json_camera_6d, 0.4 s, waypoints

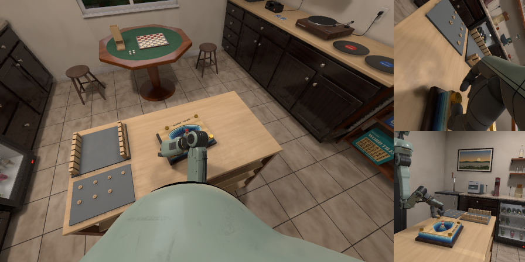R -136 124 811, -8 27 96, -99 8 -11, 17, tips 22 31 129, 23 82 131, 8 52 89, -13 49 79. Base. Camera 796, 0 -59 -80
{"arm": {"position": [-0.136, 0.124, 0.811], "rotation": [0.105, 0.959, -0.263, -0.991, 0.079, -0.109], "gripper": 0.017, "thumb": [0.022, 0.031, 0.129], "index": [0.023, 0.082, 0.131], "middle": [0.008, 0.052, 0.089], "ring": [-0.013, 0.049, 0.079]}, "base": [0.000, 0.000, 0.000]}

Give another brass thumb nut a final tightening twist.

{"arm": {"position": [-0.135, 0.128, 0.816], "rotation": [0.105, 0.959, -0.263, -0.991, 0.079, -0.109], "gripper": 0.017, "thumb": [0.022, 0.032, 0.129], "index": [0.023, 0.082, 0.131], "middle": [0.008, 0.052, 0.090], "ring": [-0.013, 0.048, 0.079]}, "base": [0.000, 0.000, 0.000]}
